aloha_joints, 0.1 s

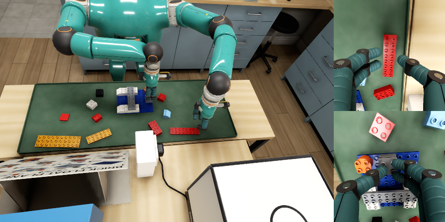R joints 131 33 -78 85 -77 91 -99, 482 63 60, 1 0 -100, 100 0 1, 7, tips 0 -12 145, 12 12 146, -12 12 146. L joints 137 54 -106 54 -61 89 19, 658 243 93, 0 0 -100, 100 -9 0, 25, tips 0 22 145, 12 -21 147, -12 -21 147. Torso joints 358. Base. Camera 1027 -29 778, -52 18 -83, 15 98 12
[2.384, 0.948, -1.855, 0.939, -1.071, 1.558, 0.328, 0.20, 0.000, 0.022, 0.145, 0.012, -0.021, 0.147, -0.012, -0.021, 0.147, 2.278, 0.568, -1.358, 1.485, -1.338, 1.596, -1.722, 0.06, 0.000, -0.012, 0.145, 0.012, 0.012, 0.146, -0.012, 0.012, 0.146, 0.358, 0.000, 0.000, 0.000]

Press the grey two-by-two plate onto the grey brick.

[2.384, 0.948, -1.855, 0.940, -1.071, 1.558, 0.329, 0.20, 0.000, 0.022, 0.146, 0.012, -0.021, 0.147, -0.012, -0.021, 0.147, 2.275, 0.560, -1.362, 1.474, -1.333, 1.601, -1.718, 0.00, 0.000, 0.012, 0.132, 0.012, -0.007, 0.137, -0.012, -0.007, 0.137, 0.358, 0.000, 0.000, 0.000]
